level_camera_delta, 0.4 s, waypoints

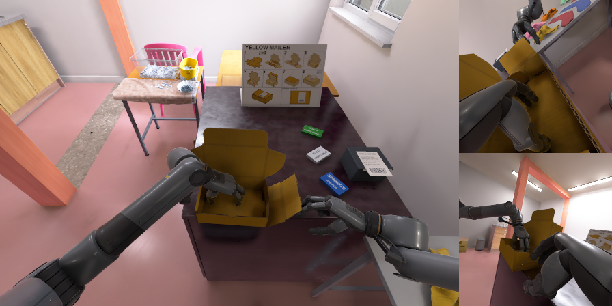R 222 549 264, -72 69 4, -50 -55 67, 42, tips 17 17 124, 26 74 125, 6 77 125, -13 40 67. L -16 597 359, 1 100 7, -100 2 -6, 71, tips 16 -2 123, 27 -89 125, 6 -90 125, -13 -41 66. Base. Head 0 46. Camera 1476, 0 72 70, 100 0 0

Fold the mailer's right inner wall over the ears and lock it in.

R481488514511487489489t500505500i500498500m500492500r500500500 L499506500499500499499t500498500i500500501m500500500r500500499 B500500500
